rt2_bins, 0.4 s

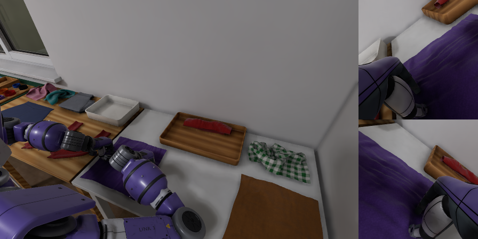R 476 -100 795, 2 0 -100, 100 -1 2, 12, tips 15 26 124, 16 63 126, 6 44 75, -10 40 66. L 474 99 796, 2 0 -100, -100 0 -2, 11, tips 15 -28 125, 15 -63 126, 6 -44 74, -10 -40 66. Base. Camera 71 -467 1468, 72 34 -61, 41 -91 -3

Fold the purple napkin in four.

0 128 128 128 128 128 128 252 128 132 128 129 122 128 128 128 128 128 128 128 128 128 128 128 128 128 255 128 123 128 129 134 128 128 128 128 128 128 128 128 128 128
